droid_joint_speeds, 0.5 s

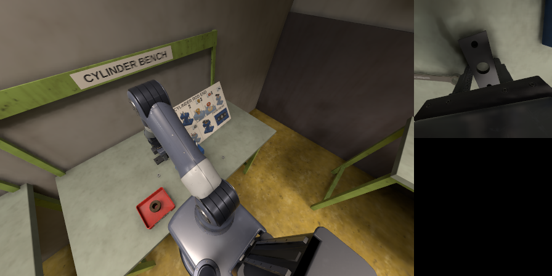R joints 1 59 87 0 35 -90, 522 -5 15, -1 0 -100, -100 2 1, 48. Torso joints 541. Base. Camera -3 102 780, 46 -42 -78, -68 -73 0

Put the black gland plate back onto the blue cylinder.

[0.05, -0.52, 0.17, 0.00, 0.34, -0.05, 0.66, 0.000, 0.000, 0.000, 0.000]
